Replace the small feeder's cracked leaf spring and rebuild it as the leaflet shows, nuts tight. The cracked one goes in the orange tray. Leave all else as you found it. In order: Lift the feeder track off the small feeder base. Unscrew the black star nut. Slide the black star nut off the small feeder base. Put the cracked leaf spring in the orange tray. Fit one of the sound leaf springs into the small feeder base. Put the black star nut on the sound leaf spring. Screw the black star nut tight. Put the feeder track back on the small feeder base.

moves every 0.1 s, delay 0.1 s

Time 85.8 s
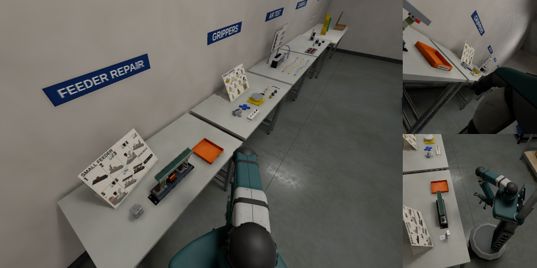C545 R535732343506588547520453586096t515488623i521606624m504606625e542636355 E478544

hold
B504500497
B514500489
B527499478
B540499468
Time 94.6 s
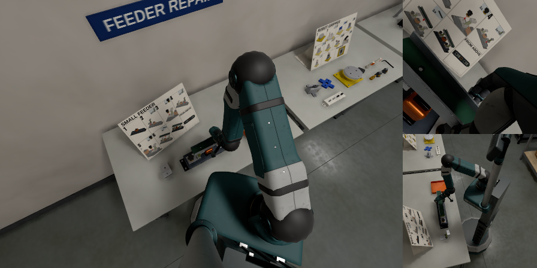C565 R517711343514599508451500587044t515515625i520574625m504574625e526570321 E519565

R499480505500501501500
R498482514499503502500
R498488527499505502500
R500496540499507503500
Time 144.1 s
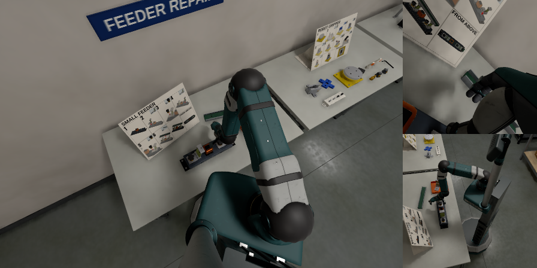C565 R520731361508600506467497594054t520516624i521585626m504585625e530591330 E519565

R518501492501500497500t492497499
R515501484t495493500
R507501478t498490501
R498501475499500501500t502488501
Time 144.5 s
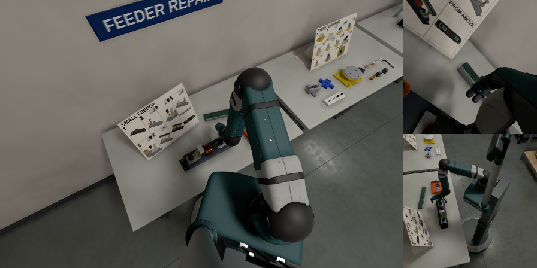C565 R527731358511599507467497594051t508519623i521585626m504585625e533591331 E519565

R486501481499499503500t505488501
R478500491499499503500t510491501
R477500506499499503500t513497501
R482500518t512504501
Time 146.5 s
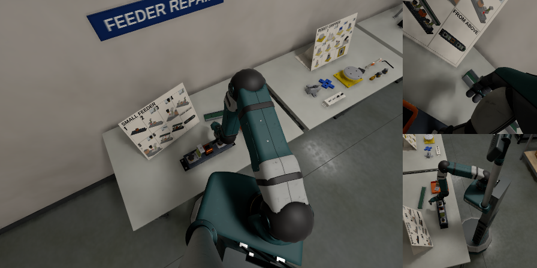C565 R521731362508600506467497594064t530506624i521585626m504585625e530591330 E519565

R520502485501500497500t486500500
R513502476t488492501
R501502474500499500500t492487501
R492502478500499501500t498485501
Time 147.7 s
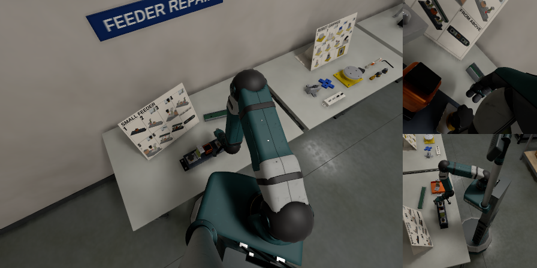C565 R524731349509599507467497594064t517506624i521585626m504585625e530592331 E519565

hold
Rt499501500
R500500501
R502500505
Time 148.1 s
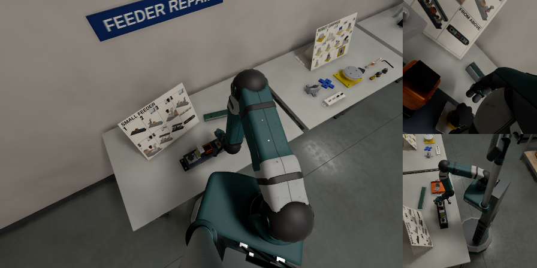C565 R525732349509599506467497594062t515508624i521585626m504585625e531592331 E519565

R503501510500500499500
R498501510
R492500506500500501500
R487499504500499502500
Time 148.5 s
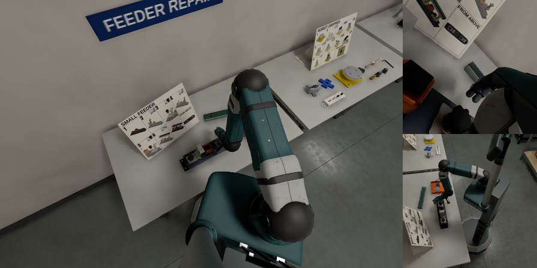C565 R524732352510599506467498594065t514505624i521585626m504585625e531592331 E519565

R485500504500499502500t502506501
R483500510500499502500t504509501
R484500518500500502500t504512501
R494500525t502515501
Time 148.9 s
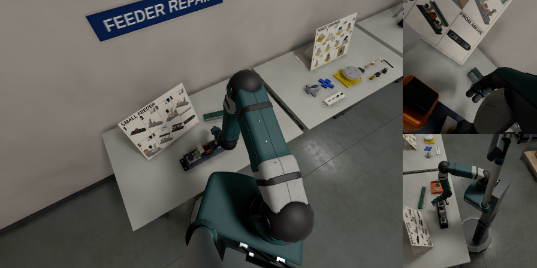C565 R519732354507600505466498594072t517498624i521585626m504585625e528592331 E519565

R508500526501501498500t497517500
R519500515501501497500t493512499
R524501499501500497500t491504499
R520501484501500497500t494498500
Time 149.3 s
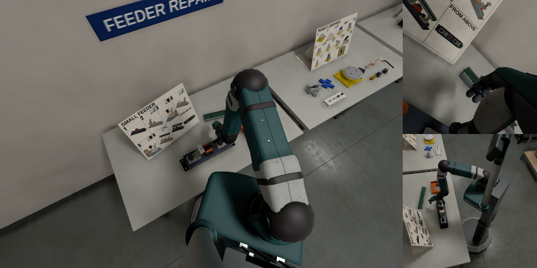C565 R523732362509599506467497594053t517518624i521585626m504585625e531592330 E519565

R511501476t496494500
R498501474499500501500t499489501
R487501477499499503500t503487501
R481500488499499503500t509488501
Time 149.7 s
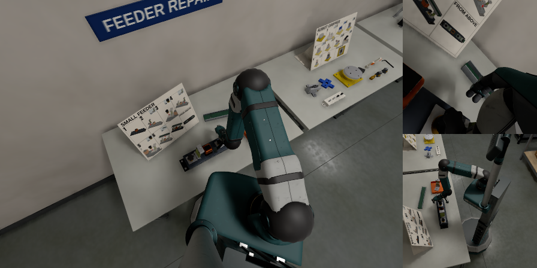C565 R525732353510599506467498594056t502514623i521585626m504585625e532592331 E519565

R481499501500499502500t514495501
R487500509500500502500t514501501
R493500510t510505501
R493500503500500502500t505507501
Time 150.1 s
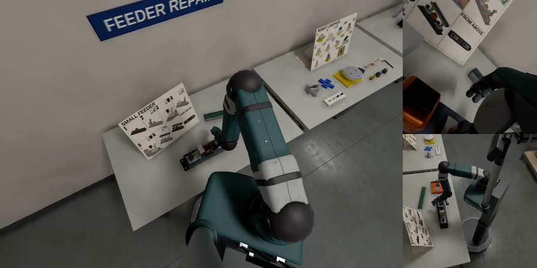C565 R519732353507600505466497594069t518501624i521585626m504585625e528592330 E519565

R491499496t502508501
R498500487t499508500
R509500483500500499500t496503500
R519499489500501498500t495500500
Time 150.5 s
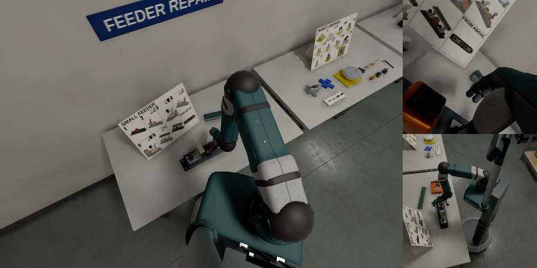C565 R518732350506600506466497594061t520509625i521585626m504585625e527592330 E519565

R522498498501501497500
R515498501
R506499501500500499500
hold
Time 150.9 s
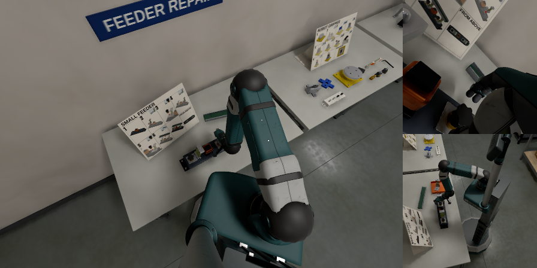C565 R524731349509599506466497594062t516509625i521585626m504585625e530592331 E519565

R501500500
R501500501
R502501505500500500500
R502502509
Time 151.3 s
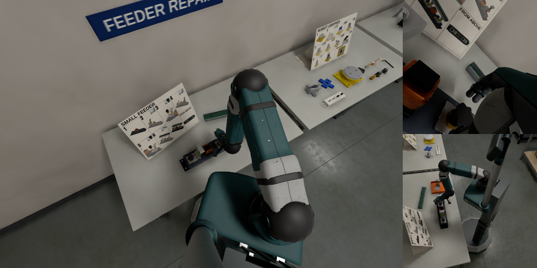C565 R525731349510599506467497594062t516509625i521585626m504585625e531592331 E519565

R498502509
R493501506500500501500
R489500504500500502500
R487500504500500502500t502505500
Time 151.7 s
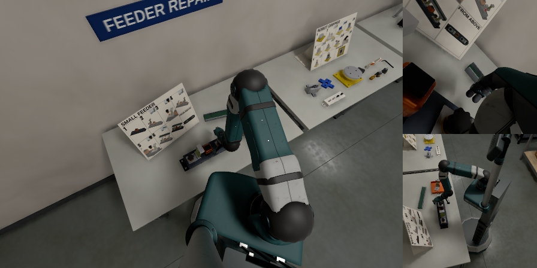C565 R523732352509599506467497594067t513503624i521585626m504585625e530592331 E519565

R489500505t503508500
R491500506500500501500t504511500
R490499501500499501500t504513500
R492499496t504515500
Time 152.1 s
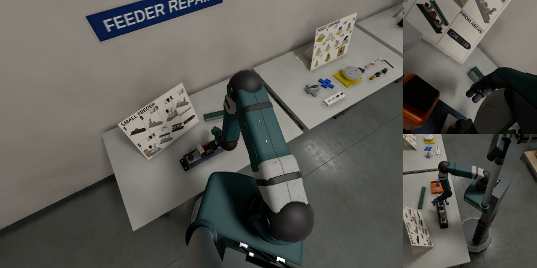C565 R519732353507600505466498594070t514500624i521585626m504585625e528592331 E519565

R507498492501501500500t503515500
R523498490501502497500
R521498493t498504500
R510499497t493501500
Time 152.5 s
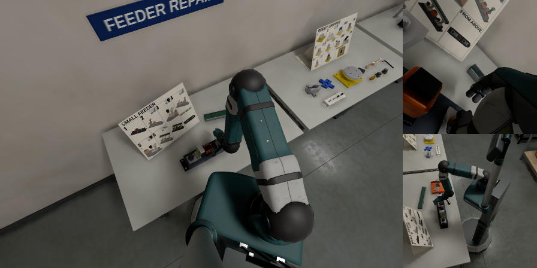C565 R524731349509599506467498594055t521515624i521585626m504585625e530592331 E519565

Rt495499500
Rt495498500
R500498501t496494501i500504500m500504500
R501489500t497488501i500507500m500507500
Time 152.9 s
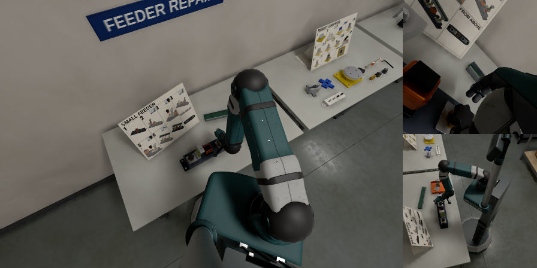C565 R525731349509599506467498594057t515513624i521585626m504585625e531592331 E519565

R498480501t500489500
R485478507500499502500
R473482517499499504500t502497500
R471490532
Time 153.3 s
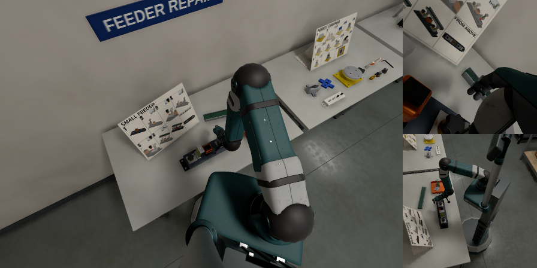C565 R521724351507600506466497594075t514502625i521592626m504592625e530585329 E519565

R476497544499500502500t501500500
R487504550
R496509552500502500500
R503513553500502499500
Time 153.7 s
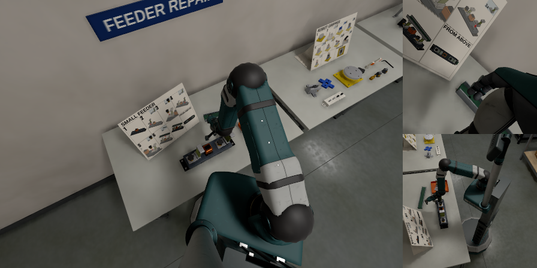C565 R513724369505600504467498594076t515501625i521592626m504592625e527584327 E519565

R508515553500502498500
R512516552501502498500
R516516551501502498500
R521517548501502498500
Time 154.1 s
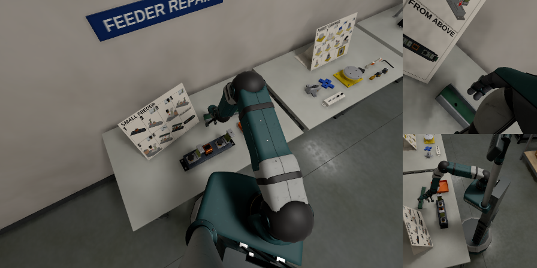C565 R516730391508600504470499595076t515501625i521592626m504592625e530594331 E519565

R527517543501502497500
R534516534501502497500
R539514524501502496500
R535510512501502497500
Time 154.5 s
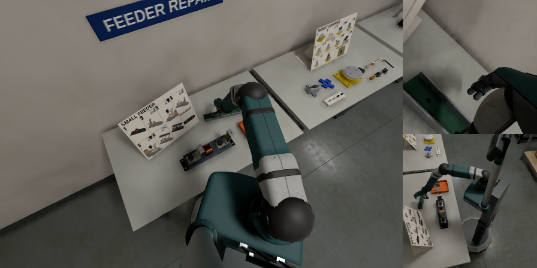C565 R528737408512599504473500596076t515501625i521592626m504592625e537608334 E519565

R527506503501501498500
R515503499
R506501499501500499500
R502500500
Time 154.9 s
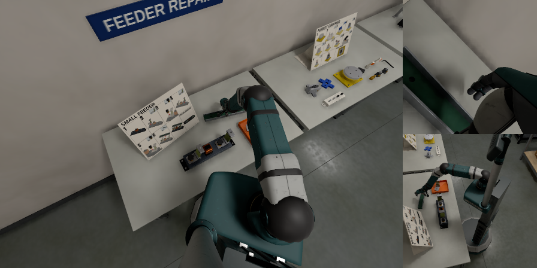C565 R537740410515599504474500597076t515501625i521592626m504592625e543612334 E519565

hold
R501501500t500504500i500496500m500495500
R501508499
R501517499t500504500i500496500m500495500
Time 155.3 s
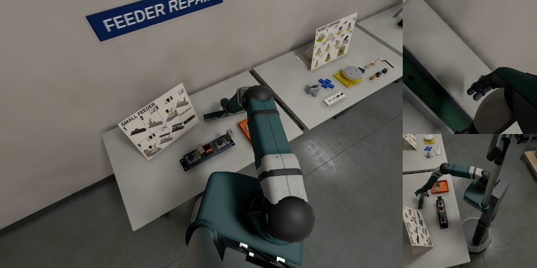C565 R538740410516599504474500597072t515503625i521590626m504590625e543612334 E519565

R501521499t500504500i500496500m500495500
R501519500500499499500t500504500i500496500m500495500
R501511500t500504500i500496500m500495500
Rt500504500i500496500m500495500
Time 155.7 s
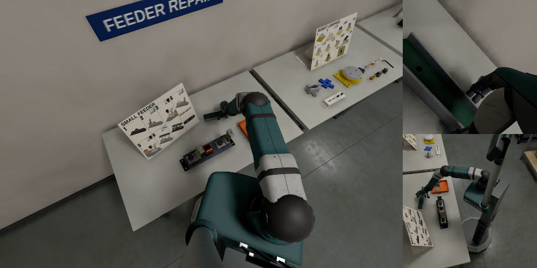C565 R538748409516599504473501596061t515508625i521585626m504583625e543620334 E519565

Rt500504500i500496500m500495500
Rt500504500i500495500m500495500
Rt500504500i500495500m500495500
Rt500504500i500495500m500495500
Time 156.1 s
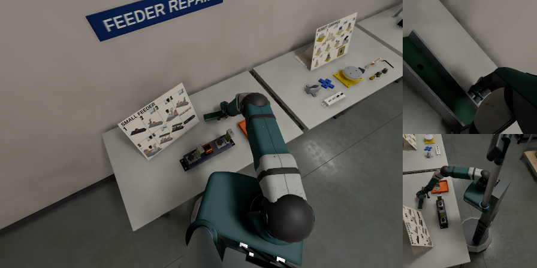C565 R538748409516599504473500596051t515512625i521579626m504577625e543621334 E519565

Rt500499500i500495500m500495500
Ri500495500m500500499
Rt500501500i500499500m500499500
R500500499t501515499i500494499m500496499
Rt502527495i500486497m500491498
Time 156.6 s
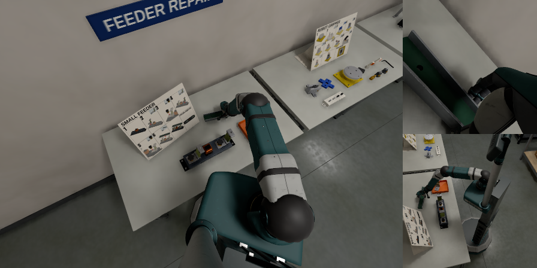C565 R538748409516599504473500596048t515512625i521575626m504575626e543621334 E519565

Rt503533492i499480495m501488497
Rm501488496
R500499500t503532491i499478494m501486496
R500494500m500486496
R500486500
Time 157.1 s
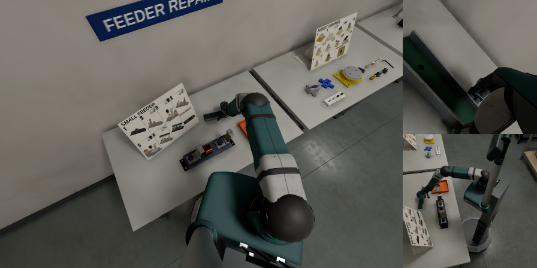C565 R538748409516599504473500596044t515516624i521574625m504574625e543621334 E519565

R500475499
R499465496
R497457490500499500500
R494452483
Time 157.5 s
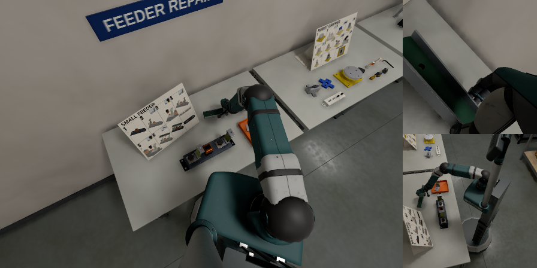C565 R538737408516599505473500596044t516515624i520574625m504574625e543611334 E519565

R492454473499498500500t501532491
R490458467499497499500
R488464461500496499500
R487469457500496499500
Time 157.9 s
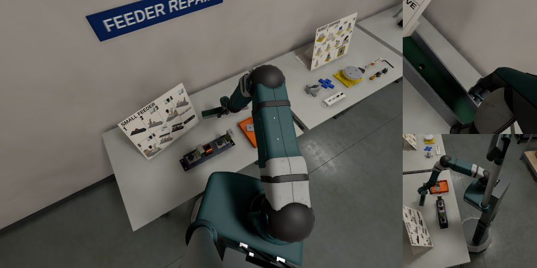C565 R534719397517598506469500595044t516515624i520574625m504574625e541589331 E519565

R486474453499495499500
R485478451499495500500
R484482449499495500500t500532492
R484485448499495500500
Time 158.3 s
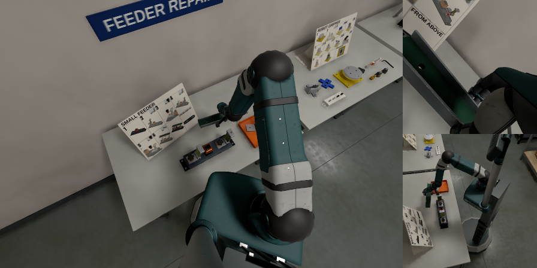C565 R528709377517598507463500593044t516515624i520574625m504574625e538573325 E519565

R484487448499495500500
R484489449499495501500
R484493450499495501500
R485497454499495501500
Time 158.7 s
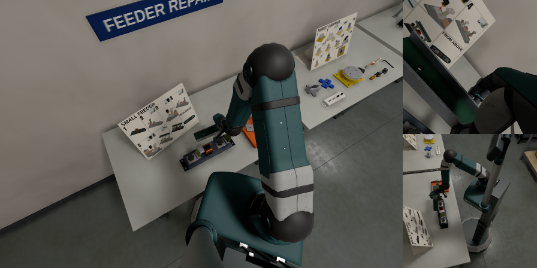C565 R522704356516598508456500590044t515515624i520574625m504574625e532565319 E519565

R489504466499496501500
R493510479
R496508490499499500500
hold
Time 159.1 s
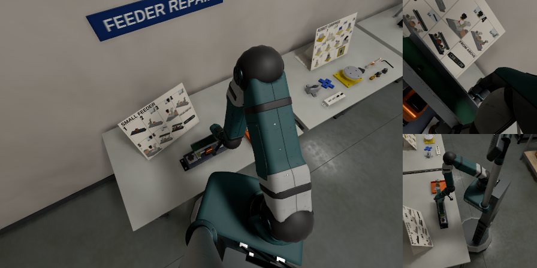C565 R518706344514599508452500588044t515515624i520574625m504574625e527565318 E519565

hold
R500499499500500500500
R500499500
hold
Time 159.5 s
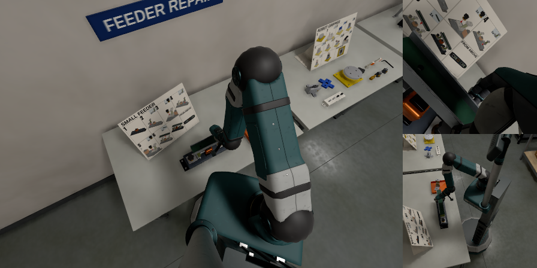C565 R518707343514599508451500587044t515515624i520574625m504574625e527566319 E519565

R500501500500499500500
R500504500500499499500
R500504500500499499500
R500503500
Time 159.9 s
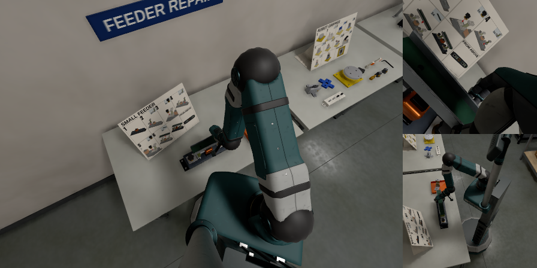C565 R518708344515599508451500587044t515515624i520574625m504574625e526567319 E519565

R500503500
R500503500
R500503500
R500503500
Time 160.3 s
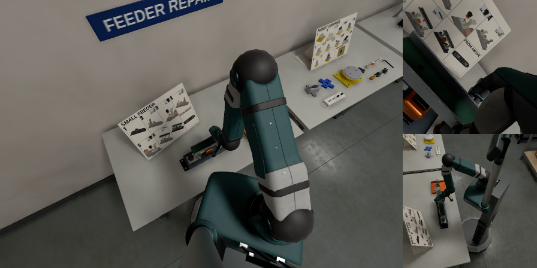C565 R518710344515599508450501587044t515515624i520574625m504574625e526569320 E519565

R500504499
R500503499
R500502500
R500500500
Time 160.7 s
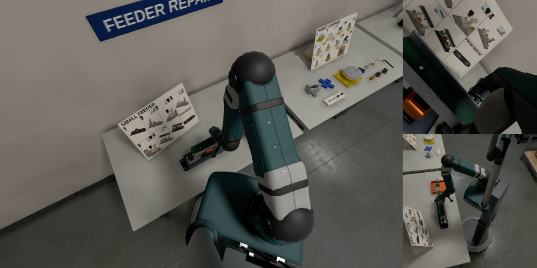C565 R517712344515599508450500587044t515515624i520573625m504574625e526571321 E519565

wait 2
R500501500t500517497i500490498m500493498
R500500500t500501500i500500501m500499500
Rt500498500i500502500m500502500
R501497500t500497500i500504500m500504500
R501489499t500492500i500510500m500511500
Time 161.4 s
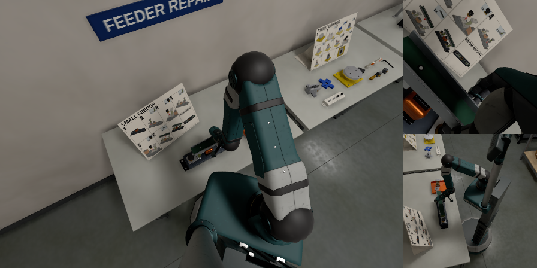C565 R517712344515599508450500587048t515512624i520575626m503575626e526571321 E519565

R500479499t500482499i500519499m500520499
R500469497496500499500t500488500i500515500m501516500
R501463496492500498500t500495500m501508500
R502460494488500496500
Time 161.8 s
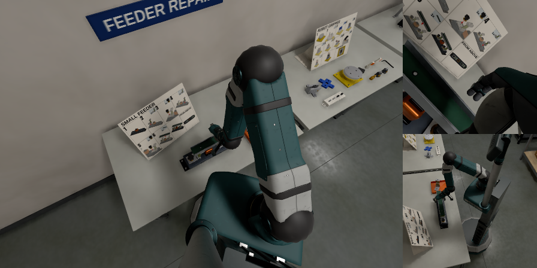C565 R518704343516599506450502587079t515498624i520592625m504593625e527562316 E519565

R503462492485500495500i501500500
R503464492484500495500
R503467492486500496500
R502474494489500496500
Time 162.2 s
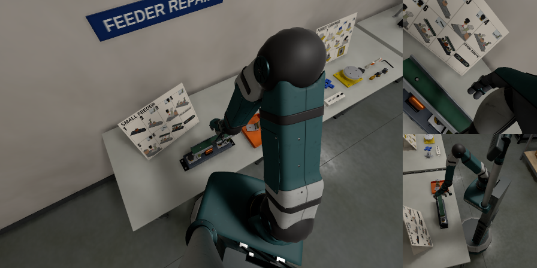C565 R519688339521597488451521584080t515499624i521594626m504594626e532545302 E519565

R502482496491500497500
R501491498
hold
R500500500
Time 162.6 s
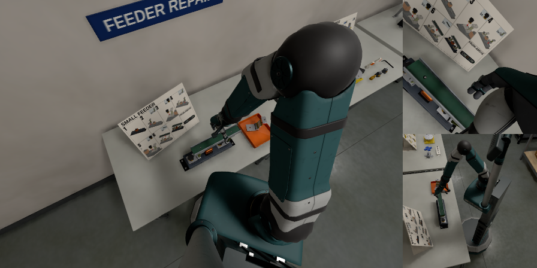C565 R520680337525594476452533581080t515499624i521594626m504594626e534540294 E519565

hold
hold
hold
hold
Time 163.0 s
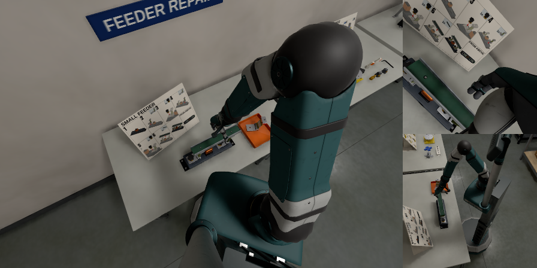C565 R520680337525594476452534581080t515499624i521594626m504594626e534540294 E519565

hold
hold
hold
hold
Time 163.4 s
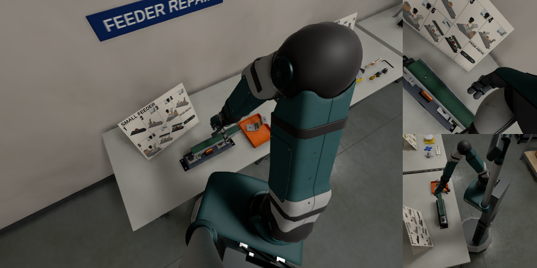C565 R520680337525594476452534581080t515499624i521594626m504594626e534540294 E519565

done
